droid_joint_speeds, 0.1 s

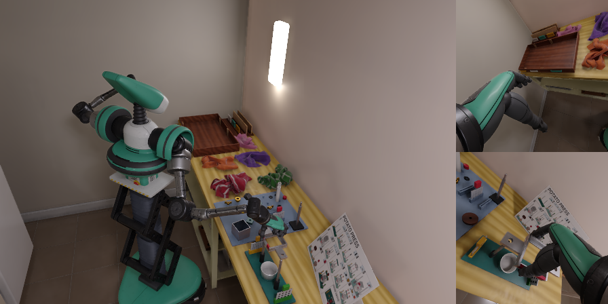R joints -44 25 98 92 67 -83 -33, -26 -732 1061, 0 -2 -100, 76 -64 1, 78, tips 15 1 126, 23 95 127, 7 93 125, -10 42 56, -22 42 51. L joints 31 80 0 129 77 -90 38, 394 314 1250, 0 0 -100, -100 0 0, 96, tips 15 12 123, 21 -106 124, 4 -106 125, -13 -107 122, -28 -104 102. Torso joints 388. Base. Camera -960 -1010 2044, 75 41 -52, 50 -86 4

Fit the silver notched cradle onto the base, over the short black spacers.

[0.03, -0.01, -0.05, -0.03, -0.02, 0.05, -0.03, 0.35, 0.000, 0.000, 0.000, 0.000, 0.000, 0.000, 0.000, 0.000, 0.000, 0.000, 0.000, 0.000, 0.000, 0.000, 0.000, 0.01, 0.00, -0.01, 0.00, 0.00, 0.00, 0.00, 0.00, 0.000, 0.000, 0.000, 0.000, 0.000, 0.000, 0.000, 0.000, 0.000, 0.000, 0.000, 0.000, 0.000, 0.000, 0.000, 0.000, 0.000, 0.000, 0.00]
